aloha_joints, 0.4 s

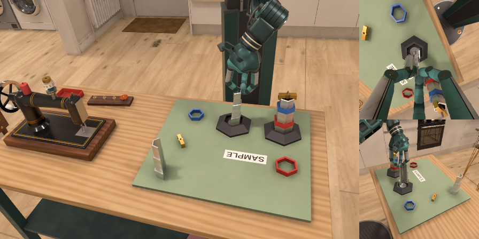R joints 9 4 112 -40 -101 -124, 384 -124 164, -7 -1 -100, -17 99 0, 2, tips 0 -14 154, 6 3 149, -5 3 150. Torso joints 813. Base. Camera 1161 -284 713, -77 -5 -64, 3 99 -11
[0.164, 0.078, 1.952, -0.693, -1.765, -2.163, 0.01, 0.000, -0.014, 0.154, 0.006, 0.003, 0.149, -0.005, 0.003, 0.150, 0.813, 0.000, 0.000, 0.000]

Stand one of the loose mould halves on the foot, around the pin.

[0.144, 0.076, 1.942, -0.724, -1.751, -2.154, 0.03, 0.000, -0.015, 0.153, 0.007, 0.005, 0.149, -0.007, 0.004, 0.150, 0.813, 0.000, 0.000, 0.000]
